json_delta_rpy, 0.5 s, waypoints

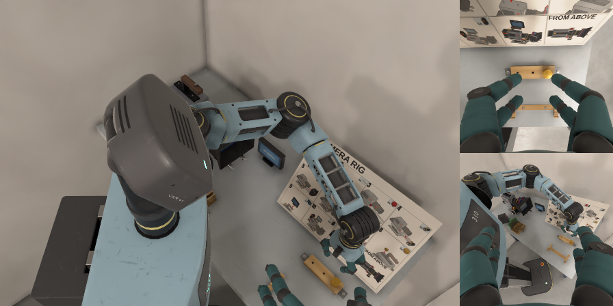R 282 -107 586, 4 84 -54, 96 -18 -22, 112, tips 19 -66 131, 19 66 131, -19 66 131, -19 -66 131. L 474 128 148, 5 6 -100, 62 -79 -1, 40, tips 19 28 131, 19 -28 131, -19 -28 131, -19 28 132. Base. Camera 161 -267 1113, 1 62 -78, 100 -1 0

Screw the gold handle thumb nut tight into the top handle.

{"right": {"rotation": {"roll": 0.1, "pitch": -0.1, "yaw": 0.0}}, "left": {"position": {"x": -8.4, "y": -39.9, "z": -82.0}, "rotation": {"roll": 3.2, "pitch": -4.8, "yaw": -12.9}, "grip": 0.37, "thumb": {"thumb_x": 0.0, "thumb_y": 0.4, "thumb_z": 0.0}, "middle": {"middle_x": 0.0, "middle_y": -0.7, "middle_z": -0.1}, "ring": {"ring_x": 0.0, "ring_y": -0.1, "ring_z": 0.0}}, "base": {"forward": 0.1, "left": -0.6, "turn_left": -0.1}}
